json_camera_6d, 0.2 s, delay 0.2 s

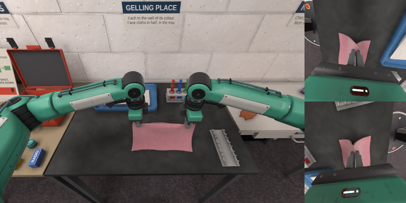R 150 99 590, 0 71 70, 0 70 -71, 5. L -60 95 597, 0 71 70, -1 -70 71, 5. Base. Head 0 44. Camera 1386, 0 -72 -70
{"right": {"position": [0.150, 0.099, 0.590], "rotation": [1.000, -0.002, 0.000, 0.001, 0.700, -0.714], "gripper": 0.005}, "left": {"position": [-0.060, 0.095, 0.597], "rotation": [-1.000, 0.006, -0.001, -0.005, -0.701, 0.713], "gripper": 0.005}, "base": [0.000, 0.000, 0.000], "head": [0.001, 0.770]}

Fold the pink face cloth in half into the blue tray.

{"right": {"position": [0.098, 0.027, 0.571], "rotation": [1.000, 0.000, 0.001, 0.001, 0.752, -0.659], "gripper": 0.004}, "left": {"position": [-0.114, 0.022, 0.576], "rotation": [-1.000, 0.012, -0.007, -0.014, -0.753, 0.658], "gripper": 0.004}, "base": [0.000, 0.000, 0.000], "head": [0.002, 0.769]}
